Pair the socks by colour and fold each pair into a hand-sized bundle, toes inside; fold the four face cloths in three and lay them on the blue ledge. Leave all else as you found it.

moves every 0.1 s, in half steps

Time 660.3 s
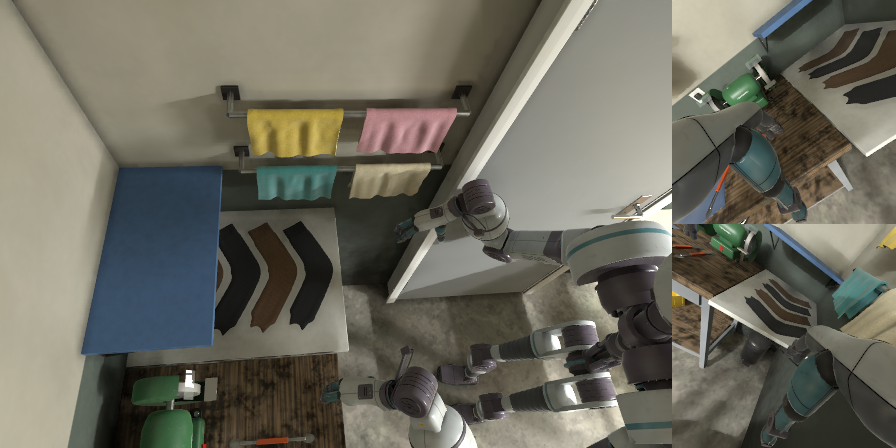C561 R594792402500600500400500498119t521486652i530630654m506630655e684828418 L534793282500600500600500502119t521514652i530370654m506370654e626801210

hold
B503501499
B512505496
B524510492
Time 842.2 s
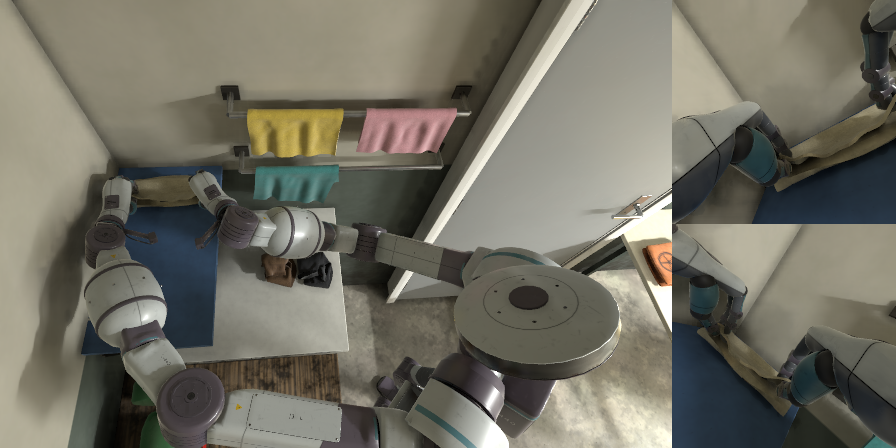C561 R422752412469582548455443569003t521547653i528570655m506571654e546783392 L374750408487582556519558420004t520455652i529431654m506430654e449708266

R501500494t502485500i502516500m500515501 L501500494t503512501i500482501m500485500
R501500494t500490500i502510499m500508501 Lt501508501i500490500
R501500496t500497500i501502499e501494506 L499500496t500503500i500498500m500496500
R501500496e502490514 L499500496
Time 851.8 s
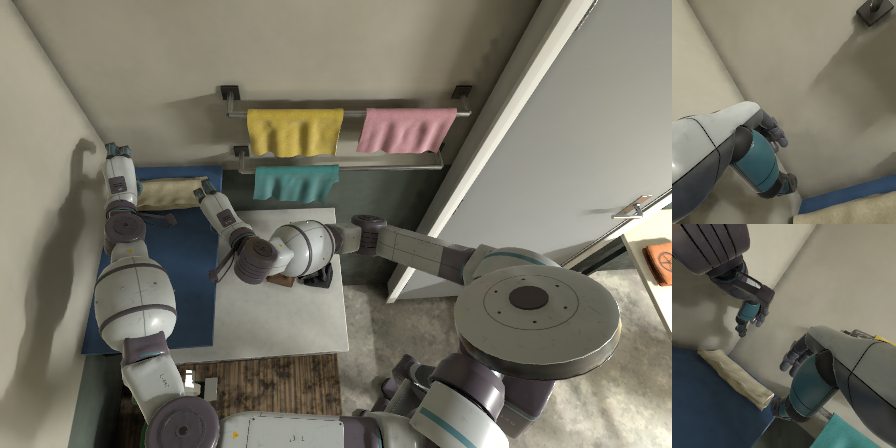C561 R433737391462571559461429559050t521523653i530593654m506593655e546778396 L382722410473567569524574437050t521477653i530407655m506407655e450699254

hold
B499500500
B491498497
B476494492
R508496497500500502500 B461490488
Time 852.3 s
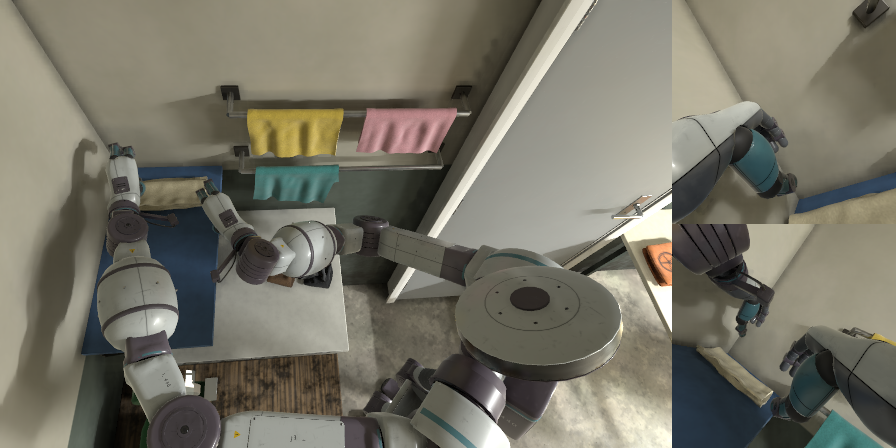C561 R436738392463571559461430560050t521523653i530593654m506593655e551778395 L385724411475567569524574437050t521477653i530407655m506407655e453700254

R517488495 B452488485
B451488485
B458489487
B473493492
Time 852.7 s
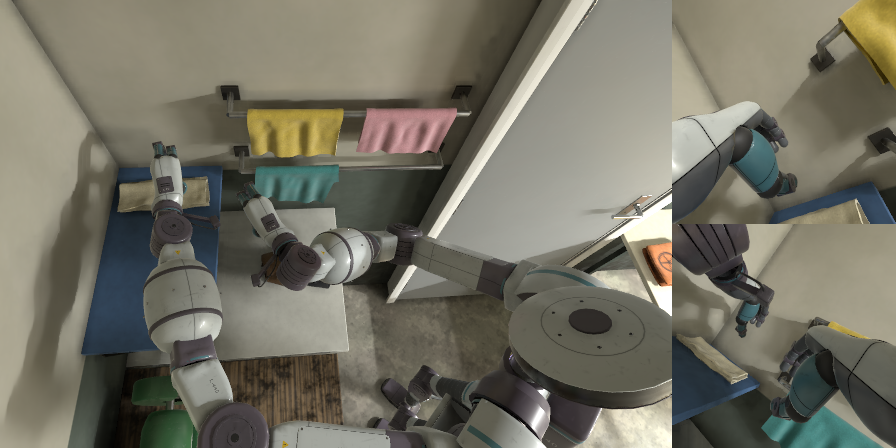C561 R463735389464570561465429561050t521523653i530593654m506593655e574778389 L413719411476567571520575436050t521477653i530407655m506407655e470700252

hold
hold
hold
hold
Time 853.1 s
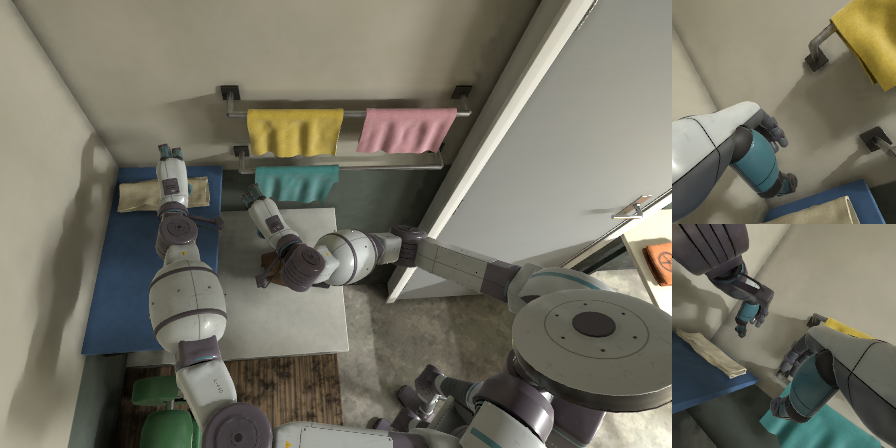C561 R462738390465571561464429561050t521523653i530593654m506593655e577779388 L412723412477567570521574436050t521477653i530407655m506407655e472700251

hold
hold
hold
hold
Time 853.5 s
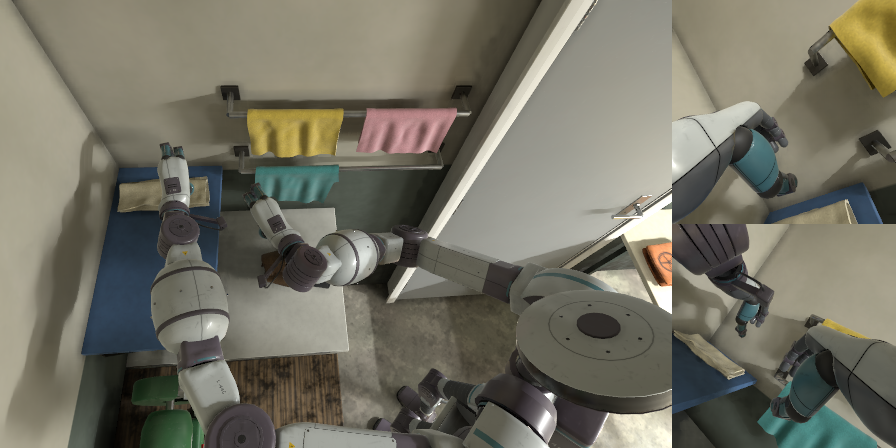C561 R464736389464570561465429561050t521523653i530593654m506593655e577778388 L415721411477567571520574436050t521477653i530407655m506407655e472700251

hold
hold
R508498497502498502500 L508496499502500502500
R515496495505496505500 L515492495504498501500
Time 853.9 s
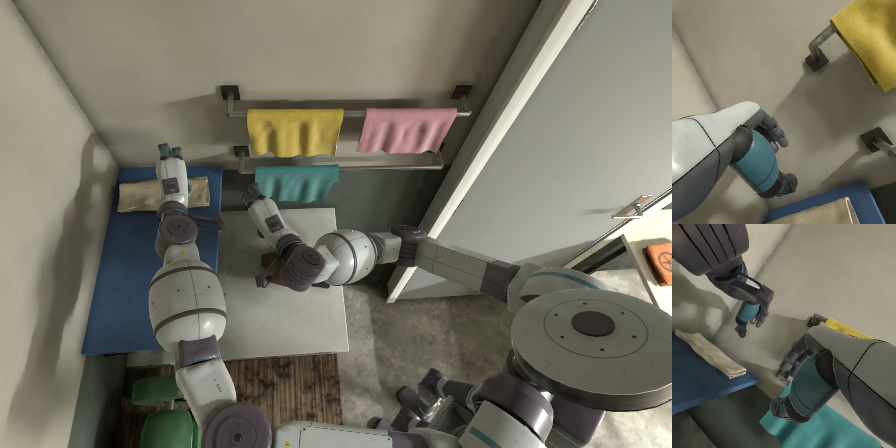C561 R463737390464570562465429561050t521523653i530593654m506593655e577779389 L413722412477567571520575437050t521477653i530407655m506407655e472700251

R519500495509494507500 L519492495507498503500
R520500497512492508500 L519488495511498504500
R523500494514490510500 L523488494513498504500
R527500493516490511500 L527484491515496506500
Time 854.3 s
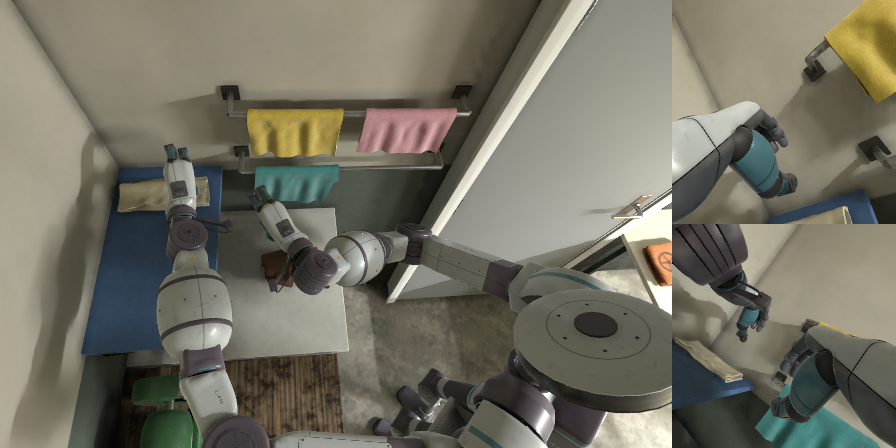C561 R467736389456563564466422553050t521523653i530593654m506593655e584782393 L418719410474561575519579442050t521477653i530407655m506407655e471706246

R531496491516488513500 L533478490517496505500
R533496490516488513500e548514534 L533480490517496505500
R533498490518488513500 L533480492517496505500
R532500495518488511500 L529484493517496505500
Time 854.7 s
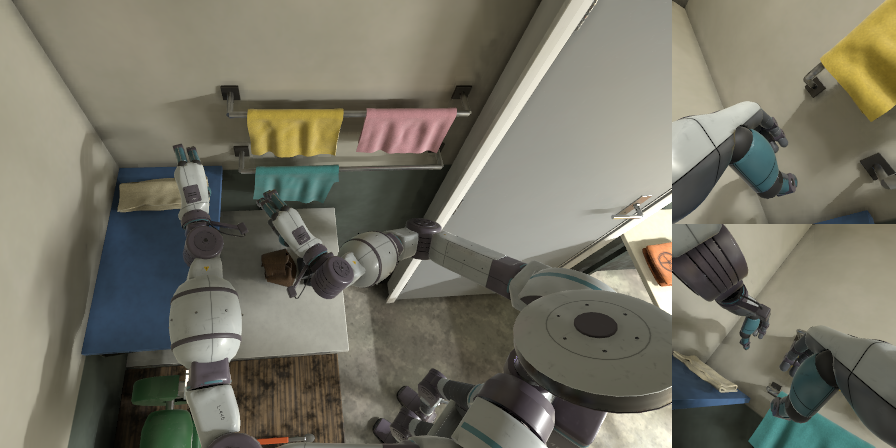C561 R474735386445549567470413539050t521523653i530593654m506593655e594786400 L425714409469551580518586452050t521477653i530407655m506407655e470716242

R526502496514490510500 L525486494515498506500
R522498496512492510500 L523488494513498504500
R515500495510494509500 L517490495511498502500
R512502498507496505500 L512494496509498503500
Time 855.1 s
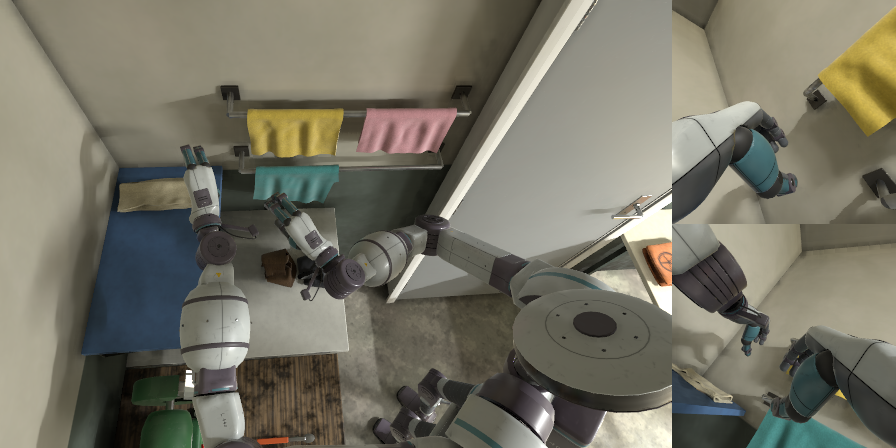C561 R478734385438539568474408529050t521523653i530593654m506593655e602788404 L430711407466543584516590460050t521477653i530407655m506407655e470726240

R506500499 L506496499
R502500500502498500500
hold
R500500500500500500500
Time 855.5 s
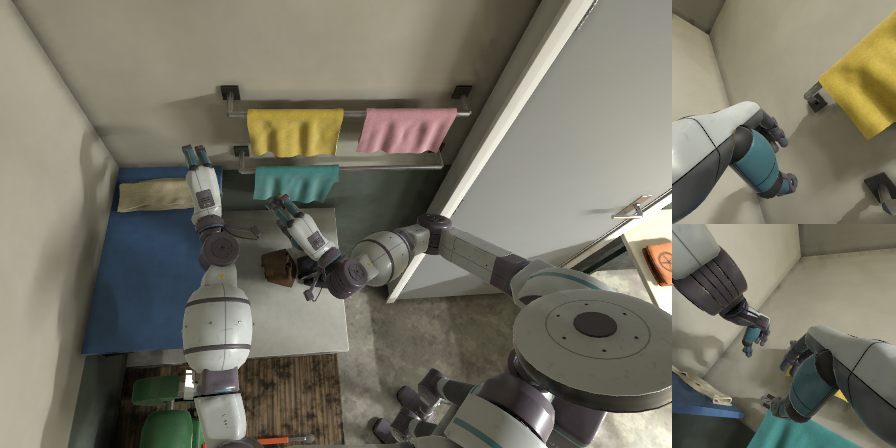C561 R479734385437538568474407527050t521523653i530593654m506593655e604789405 L430710407465541584516591462050t521477653i530407655m506407655e470728240

hold
hold
Re501512492
Re501538467
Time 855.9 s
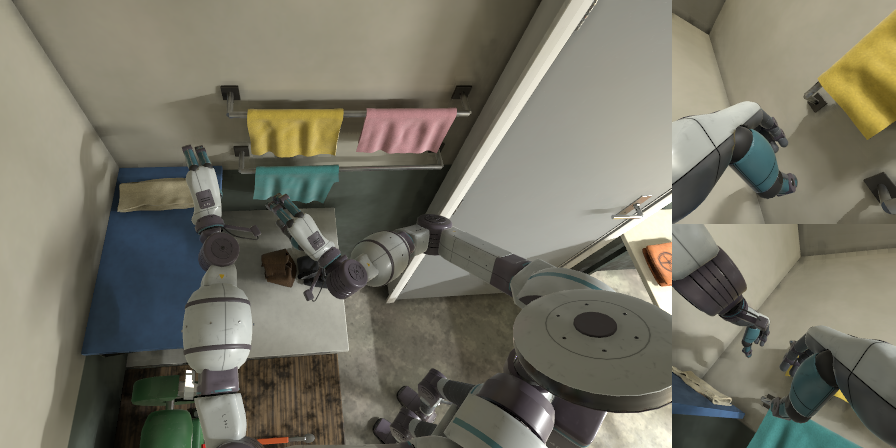C561 R479734385437537568474407527050t521523653i530593654m506593655e603789404 L430710407465541585515591462050t521477653i530407655m506407655e470728240

Re499562443
R500502500e499568431
Re498566427 L500500498
Re497562423
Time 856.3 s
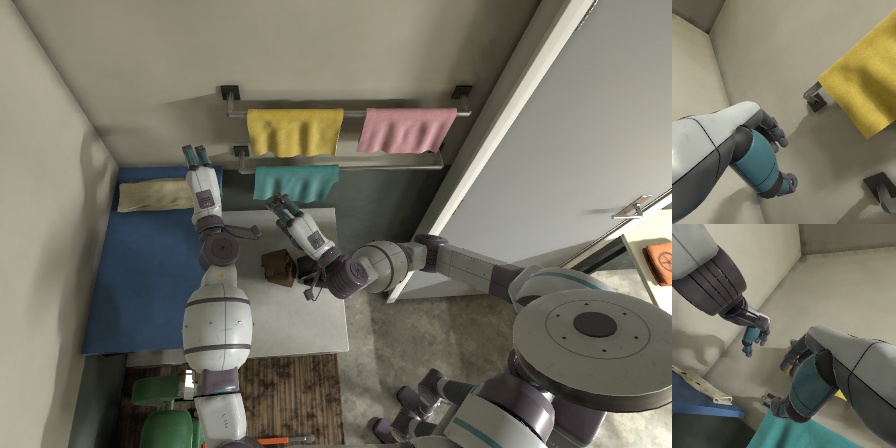C561 R479734385437538567474408528050t521523653i530593654m506593655e603802391 L430710407465541585515591463050t521477653i530407655m506407655e470728240

R500502500e497558419
Re496554416
Re493550412
R500502500e493546408
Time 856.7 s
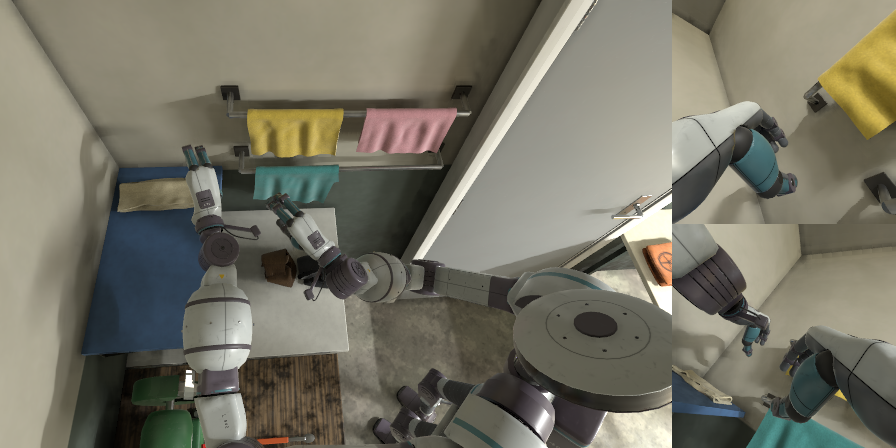C561 R479734385436538567474407528050t521523653i530593654m506593655e602814374 L430710407465541585516591462050t521477653i530407655m506407655e470728239

Re490540406
Re490534404
R500502500e490530402
Re490522404
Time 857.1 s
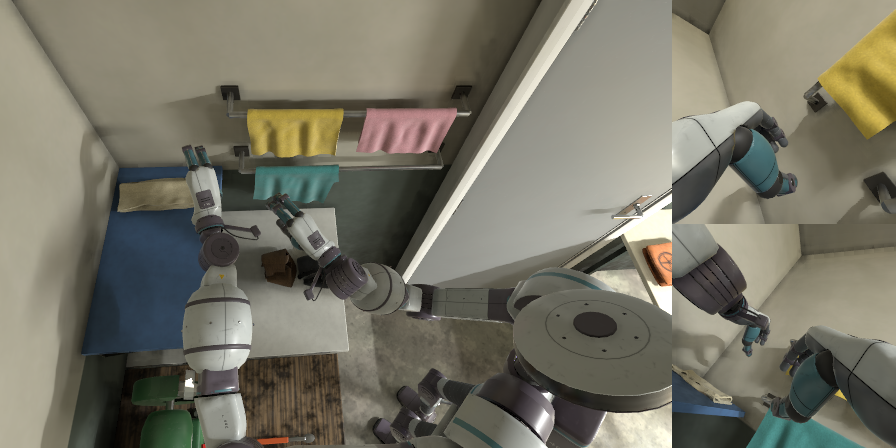C561 R479734385436538567474407527050t521523653i530593654m506593655e600821354 L430710407465541585516591462050t521477653i530407655m506407655e470728239

Re493512436
hold
hold
R500502502
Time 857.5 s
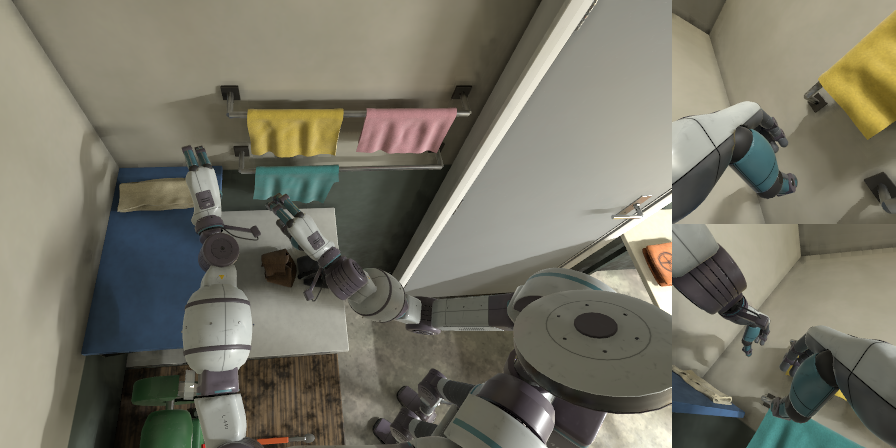C561 R479734385436537567474407527050t521523653i530593654m506593655e599823346 L430710407465541585516591462050t521477653i530407655m506407655e470728239

hold
hold
R504498499502500502500e506502511 L506500497502500502500
R510498500505500505500e516504526 L514500498504500501500
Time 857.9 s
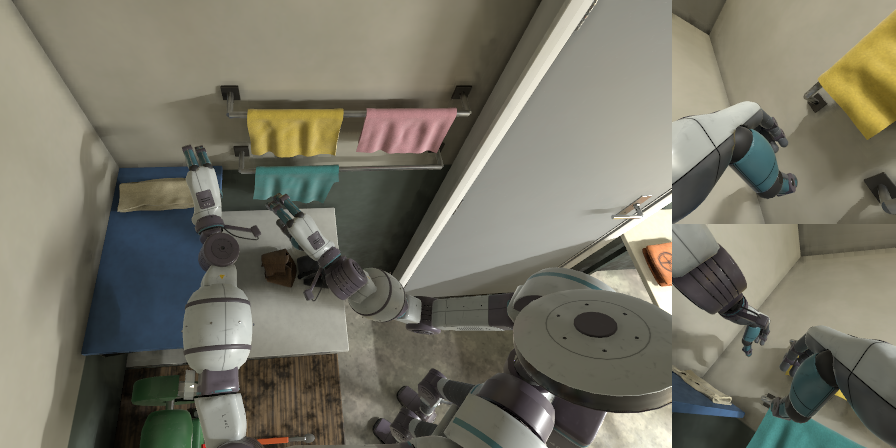C561 R479734385436536568475407527050t521523653i530593654m506593655e599823347 L431710407465540585515592463050t521477653i530407655m506407655e470729239

R516498501510500509500e528506546 L524500496509500503500
R521494503514502512500e539502562 L534494494511498506500e503536493
R527494506517502515500e549502573 L539502491513498506500e505548493
R533490505521502519500e555500576 L545498490517498507500e508560497
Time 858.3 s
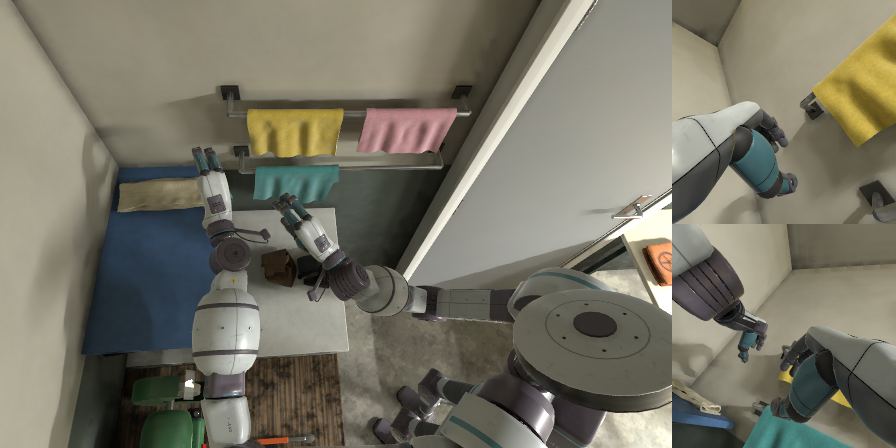C561 R483732386434525571483403518050t521523653i530593654m506593655e607823358 L437709406463533587512595470050t521477653i530407655m506407655e471736238

R535496504522500521500e560498577 L547506490519498507500e510570500
R536494506522500521500e558492580 L545502492520498509500e511568506
R536494508522502521500e554484580 L542502497520498509500e514564510
R536498508524502520500e551488564 L541506501520498509500
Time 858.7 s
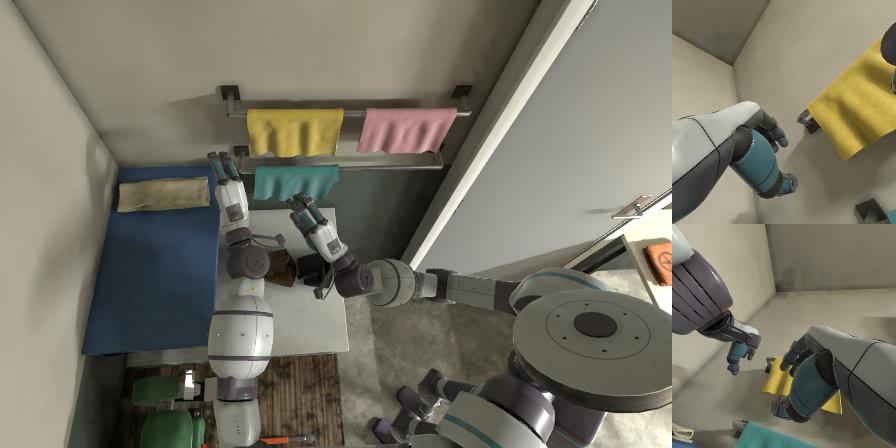C561 R491731387433503574498400503050t521523653i530593654m506593655e619822375 L446709404460519590507598483050t521477653i530407655m506407655e473748238

R536496510523504518500 L541508503522498509500
R537498514521506517500e537506514 L537512502524498510500
R537494518519508515500e534506509 L535516504526500512500
R539496526518510513500e534498521 L533524505529500513500
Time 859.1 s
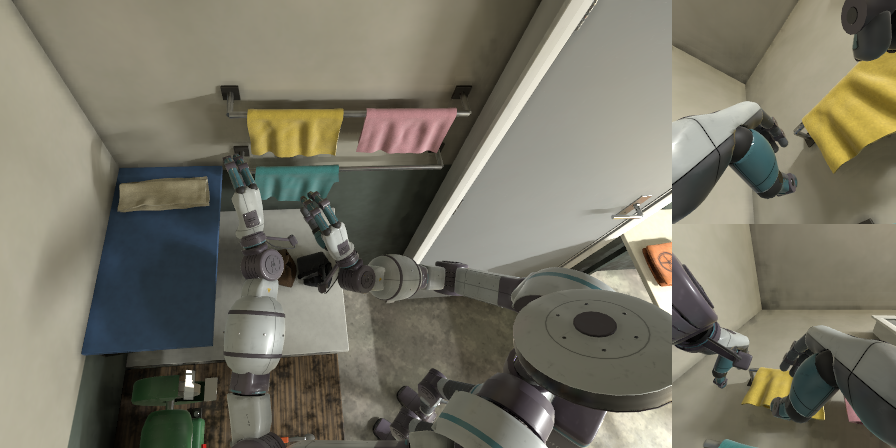C561 R499729390436484575510401487050t521523653i530593654m506593655e628822380 L454710404458501591500600499050t521477653i530407655m506407655e477762243

R540496536518512513500e534488535 L534530507529500513500
R540498544516512513500e535484541 L534536509529498513500
R537498549517512515500 L530538507529498513500
R533498551519512515500 L528542508528500511500
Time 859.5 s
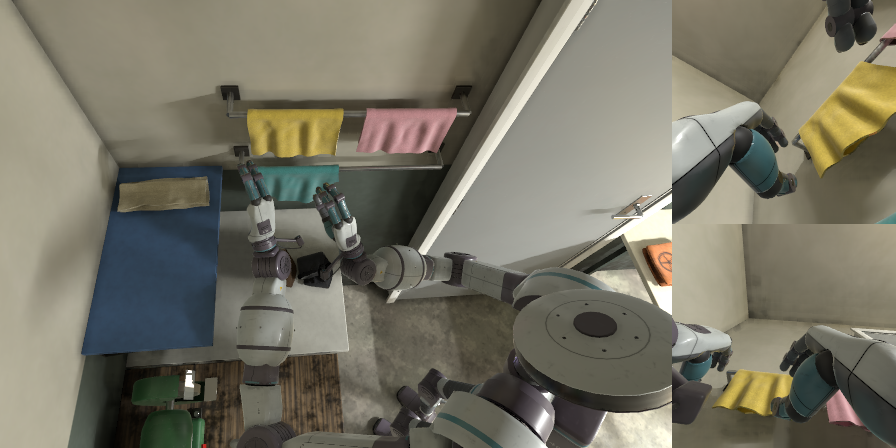C561 R508728398445468577518405474050t521523653i530593654m506593655e635819388 L461716405459479589491598519050t521477653i530407655m506407655e481773249

R525500553516512511500 L522542511526500512500
R520500558514512510500 L517540515526500512500
R514502560512510508500 L513536528522500511500
R510502559507508505500 L509534541517500507500
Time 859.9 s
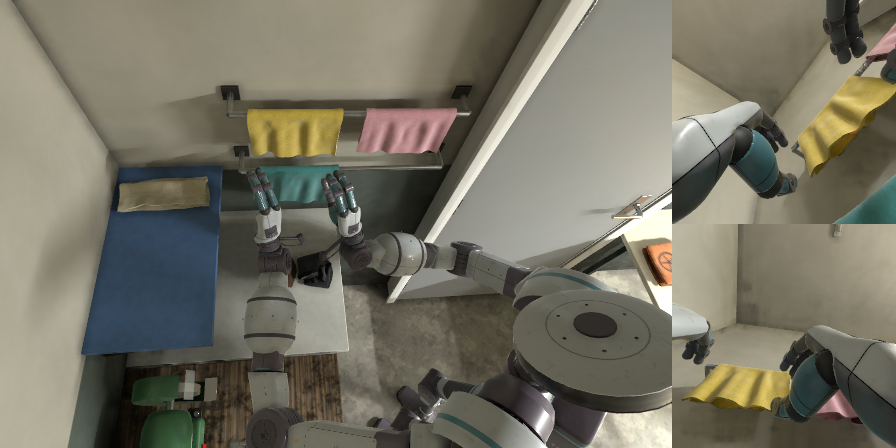C561 R513727410454456577523410462050t521523653i530593654m506593655e640815396 L465723407461460583483592536050t521477653i530407655m506407655e485779259

R504502550505506503500 L503526542513498506500
R502500538 L502518534509498505500
R501500520502502500500 L501510518
R501500506500502500500 L499504506
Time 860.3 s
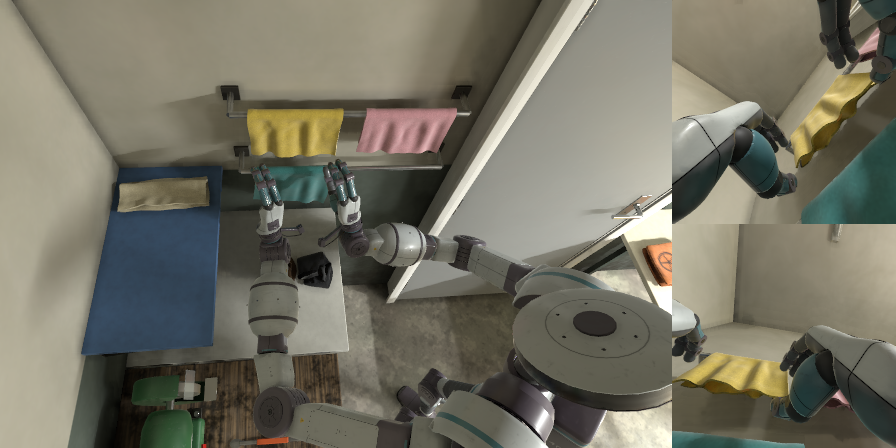C561 R514727419456453577523412459050t521523653i530593654m506593655e641812400 L466727414462453580480588542050t521477653i530407655m506407655e488781270

hold
hold
R500496500 L500496500
R500492502 L500490502
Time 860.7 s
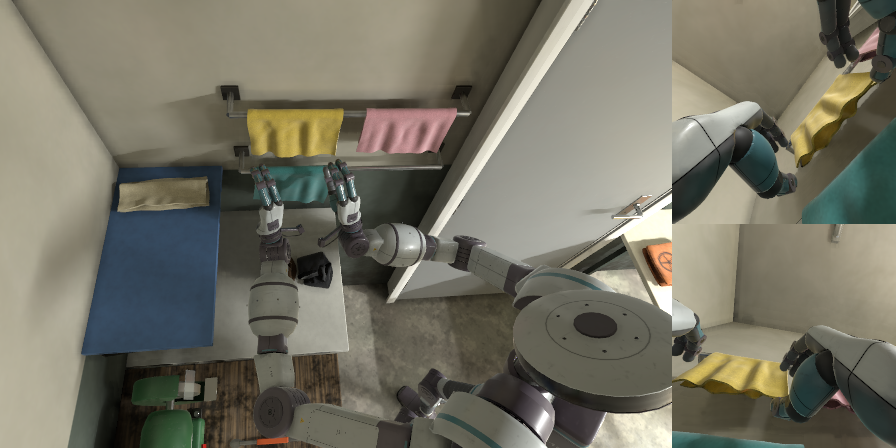C561 R514727418457453577523412459050t521523653i530593654m506593655e640812399 L465727414462453580480588542050t521477653i530407655m506407655e488781270

R499484504 L501480504
R499482506 L503478506
R500478510 L501476508
R498480512 L500476512
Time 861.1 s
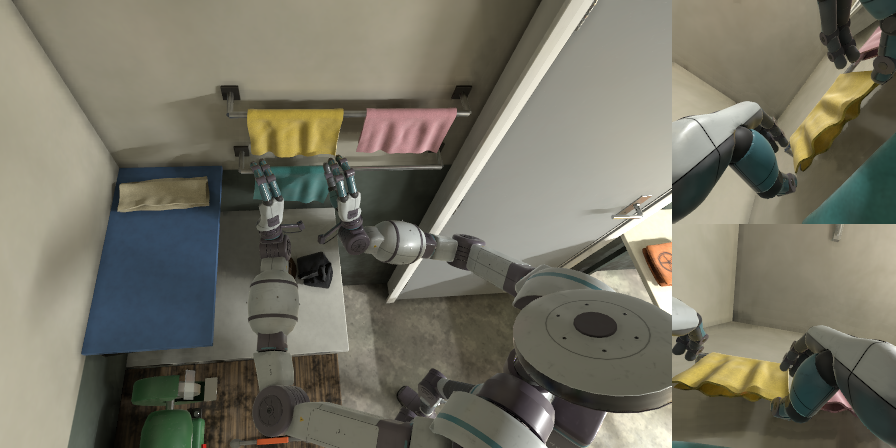C561 R514723420457453577523412459050t521523653i530593654m506593655e639811400 L466722415462453580480588542050t521477653i530407655m506407655e488779271

R497482517 L501478516
R497488519 L501486518
R498494527 L500494522
R497496531 L499496529
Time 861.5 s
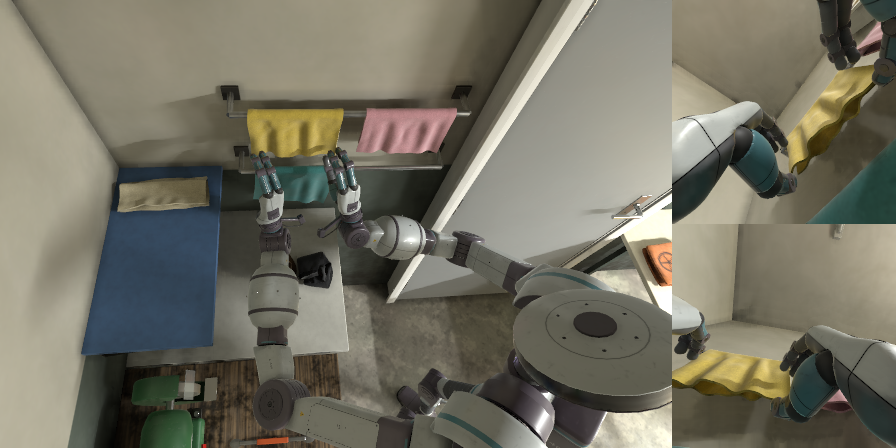C561 R513720424457453577523412459050t521523653i530593654m506593655e639809402 L466719419462453580480588542050t521477653i530407655m506407655e488777275

R496494527 L498496527
R497492521 L499494518
R498488511 L499488508
R500484500 L500482502
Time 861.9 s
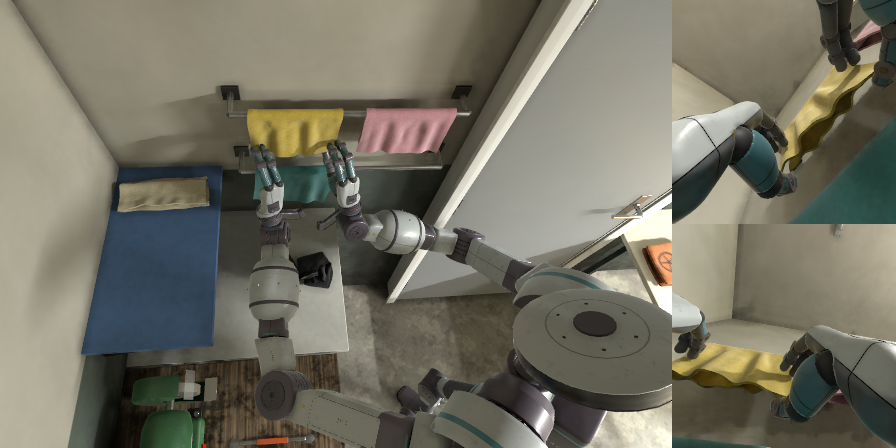C561 R512719429457453577523412459050t521523653i530593654m506593655e638807404 L465718423462453580480588542050t521477653i530407655m506407655e489776279

R500482498 L500482498
R500486498 L500486498
L500492500
R500498500
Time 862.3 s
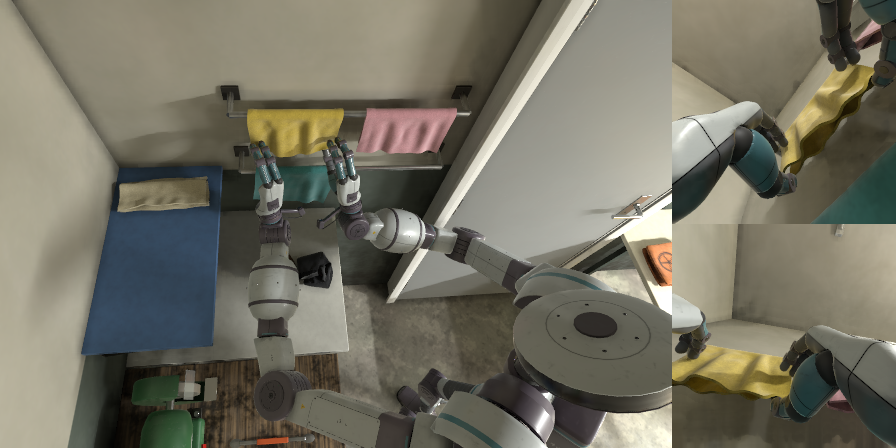C561 R512716428457453577523412459050t521523653i530593654m506593655e637807404 L465715423462453580480588542050t521477653i530407655m506407655e488775279

hold
hold
hold
hold
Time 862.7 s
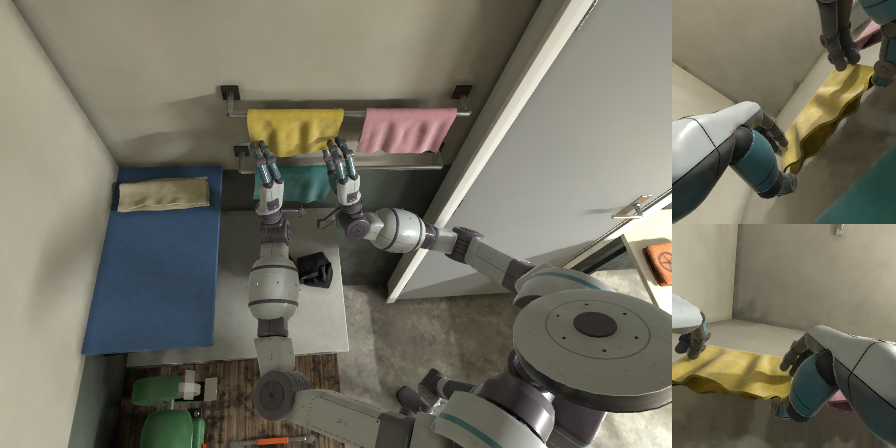C561 R512716428457453577523412459050t521523653i530593654m506593655e637807405 L465715423462453580480588542050t521477653i530407655m506407655e488775279

hold
R500506500
R500512500
R500516500
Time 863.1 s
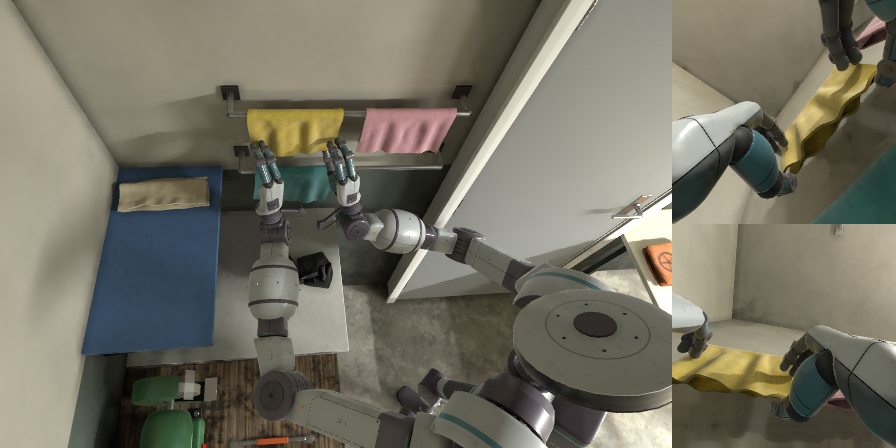C561 R512717428457453577523412459050t521523653i530593654m506593655e638807404 L465715423462453580480588542050t521477653i530407655m506407655e488775279

R500514500
R500514500
R500512502
R499508506
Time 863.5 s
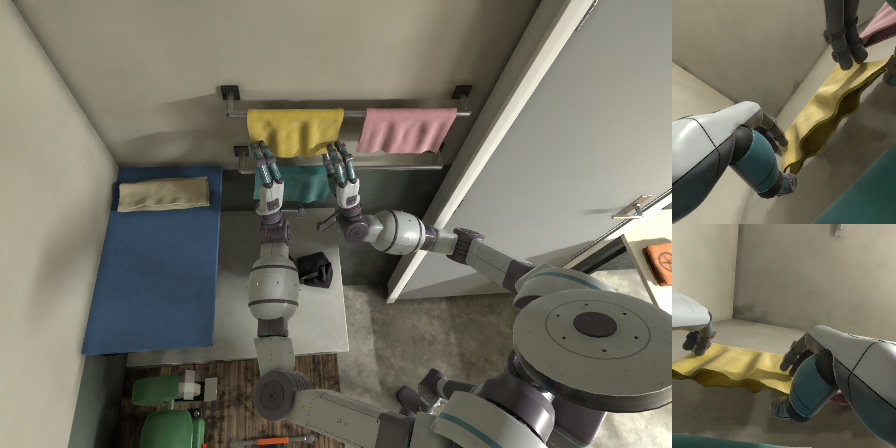C561 R513720428457453577523412459050t521523653i530593654m506593655e639808404 L465715423462453580480588542050t521477653i530407655m506407655e488775279

R500500510
R499494508
R499490504
R500488500
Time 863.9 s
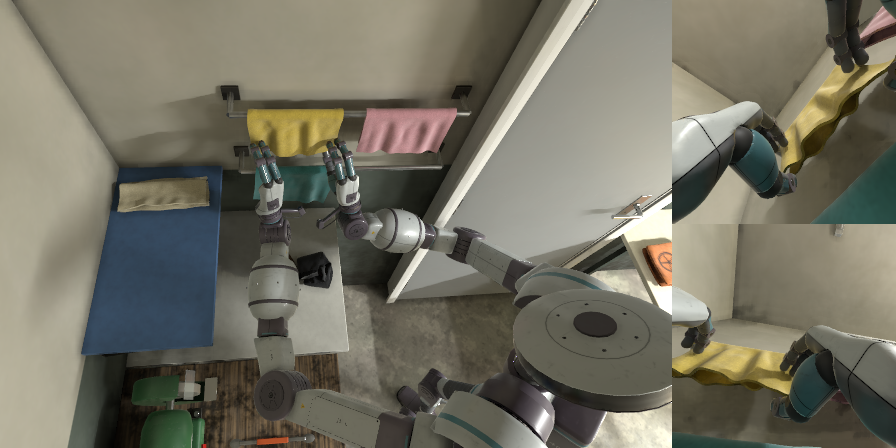C561 R512719430457453577523412459050t521523653i530593654m506593655e638807405 L465715423462453580480588542050t521477653i530407655m506407655e488775279

R500486498
R500486498
R500486500
hold
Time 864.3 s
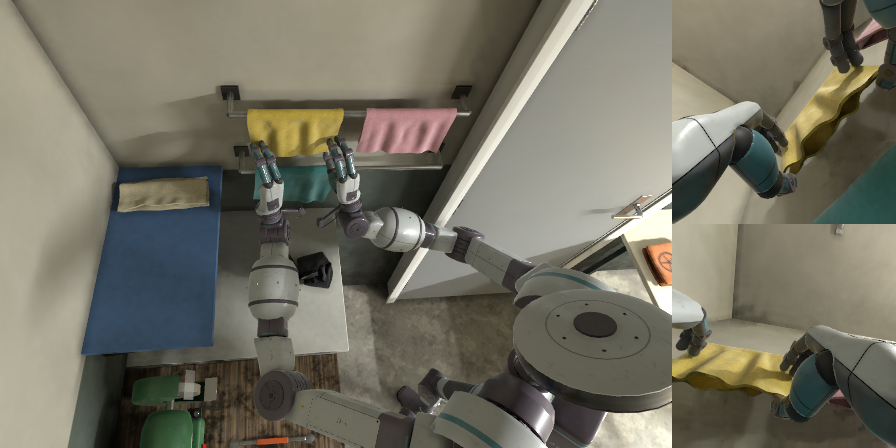C561 R512716430457453577523412459050t521523653i530593654m506593655e637806405 L465715423462453580480588542050t521477653i530407655m506407655e488775279

hold
hold
hold
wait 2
Rt500504500i500497500m500496499 Lt500497500i500504500m500504500
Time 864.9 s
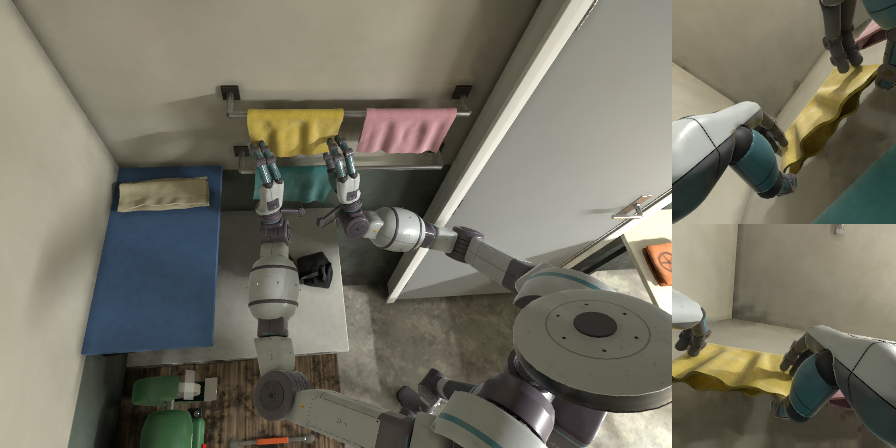C561 R512716430457453577523412459050t521523653i530593654m506593655e637806405 L465715423462453580480588542050t521477653i530407655m506407655e488775279

Rt500506500i500495500m500494499 Lt500495500i500506500m500505500
Rm500495500 Li500506500m500505500
Rt500504500i500495500m500496500 Lt500496500i500506500m500505500
Rt500503500i500496500m500496500 Lt500497500i500506500m500505500
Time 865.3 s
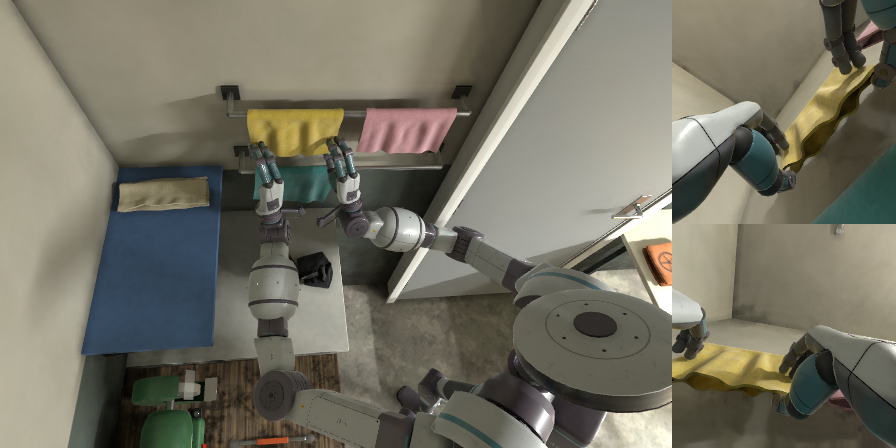C561 R512716430457453577523412459037t521529653i530586654m506586654e637806405 L465715423462453580480588542037t521472653i530415655m506414655e488775279

Rt500503500i500496500m500495500 Lt500497500i500506500m500505500
Rt500503500i500495500m500496500 Lt500496500i500506500m500505500
Rt500503500m500496500 Lt500496500i500506500m500505500
Rt500504500i500495500m500496500 Lt500496500i500506500m500505500
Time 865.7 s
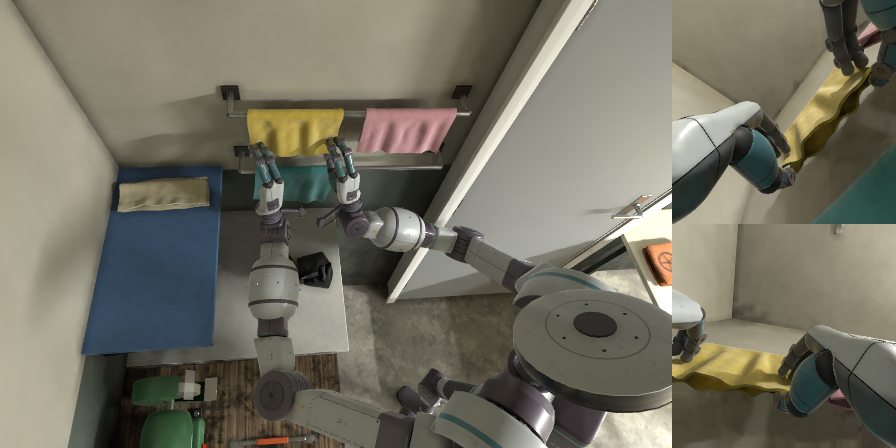C561 R512716430457453577523412459028t522532653i530581654m506581654e637806405 L465715423462453580480588542026t522468653i530423655m506420655e488775279

Rt500504500i500495500m500496500 Lt500496500i500506500m500505500
Rt500504500i500495500m500496500 Lt500496500i500506500m500505500
Rt500504500i500495500m500495500 Lt500495500i500507500m500505500
Rt500504500i500495500m500495500 Lt500495500i500507500m500505500
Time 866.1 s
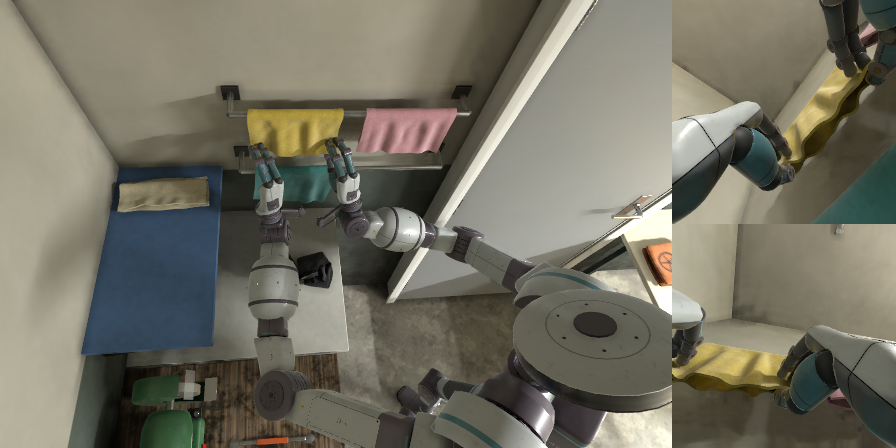C561 R512716430457453577523412459017t522537653i530575655m506575654e637806405 L465715423462453580480588542013t522462653i530431655m506427655e488775279

Rt500504500i500495500m500495500 Lt500495500i500507500m500505500
Rt500504500i500495500m500495500 Lt500495500i500507499m500506500
Rt499504500i500495500m500495500 Lt500495500i500506499m500506500
Rt499504500i500495500m500495500 Lt500495500m500506500
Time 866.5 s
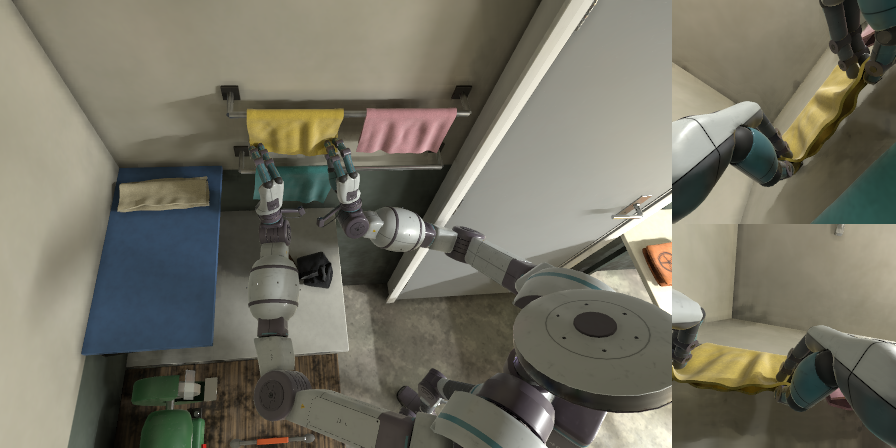C561 R512716430457453577523412459006t521542653i530568655m506569654e637806405 L465715423462453580480588542003t522458654i530436655m506434655e488775279

Rt500504500i500494500m500495500 Lt500494500i500504499m500506500
Rt500505500i500494500m500495500 Lt500493498i500506498m500502499
Rt500505500i500494499m500495500 Lt501482494i499513495m501505497
Rt500507500m500495500 Lt502472490i499520492m501508495
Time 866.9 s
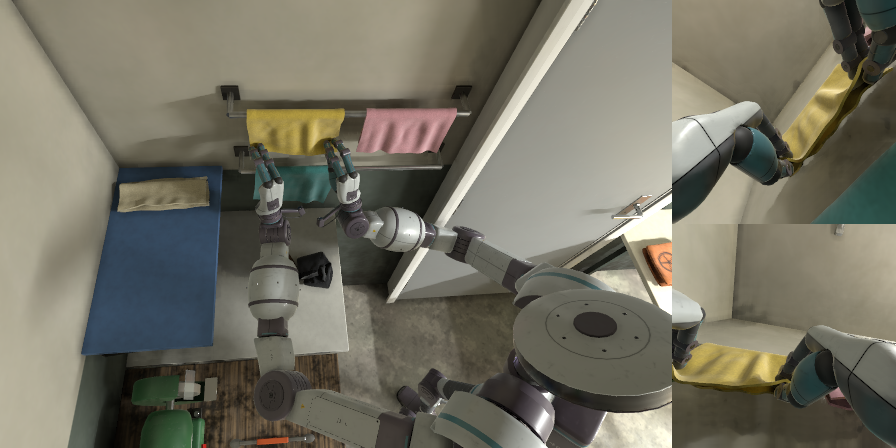C561 R512716430457453577523412459000t521544654i530565656m505564655e637806405 L465715423462453580480588542000t521457654i529436655m506438654e488775279

Rt501509498i500493498m500497499 Lt503469489i499521491m501509496
Rt502520493i499485494m501493496
Rt503530488i498479491m501489494
Rt504532487i498478490
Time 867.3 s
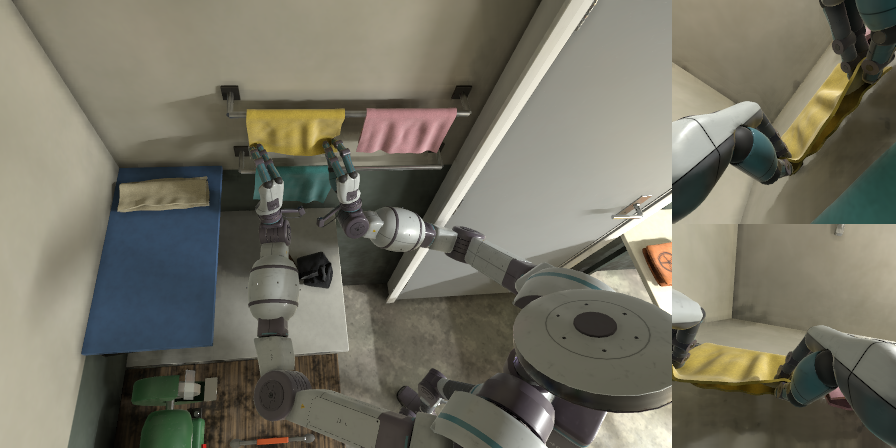C561 R512716430457453577523412459000t521546654i533561655m505563655e637806405 L465715423462453580480588542000t520456654i527436655m506438654e488775279

Lt504470488
Rt504531488i495482492m502489495
hold
hold
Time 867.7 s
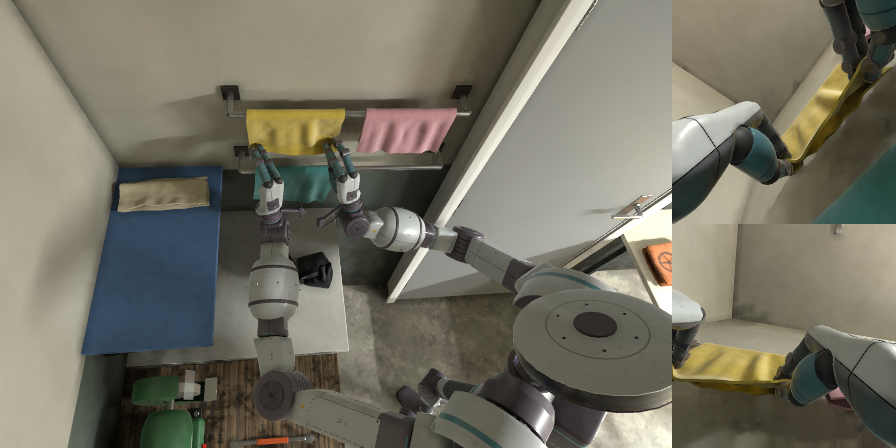C561 R512716430457453577523412459000t520546654i533560654m506563655e637806405 L465715423462453580480588542000t520456654i527436655m506439654e488775279

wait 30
R501496492 L501496494
R503490481 L502490486
R503484469 L502482477
R504478463 L501476469
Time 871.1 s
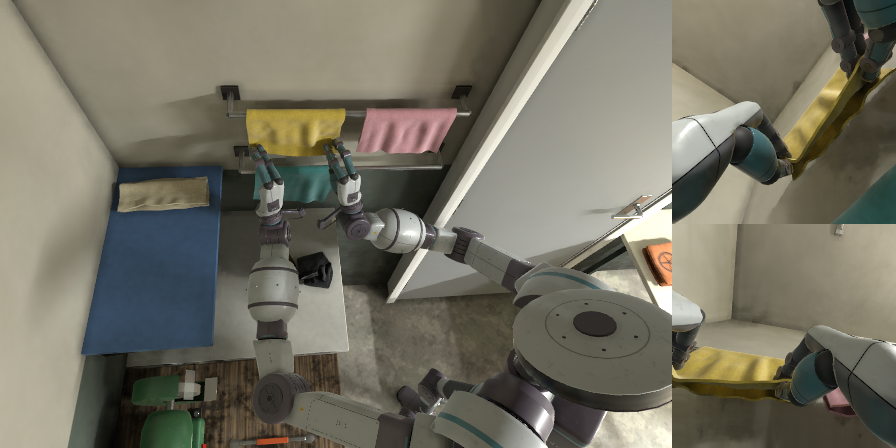C561 R513714426457453577523412459000t520546654i533560654m506563655e637807404 L466713421462453580480588542000t520456654i527436655m506439654e487775277

R505470457 L502470463
R504464453 L502464461500502500500
R505458455496500499500 L502458461496502499500
R504454461493500495500 L502452463493500497500
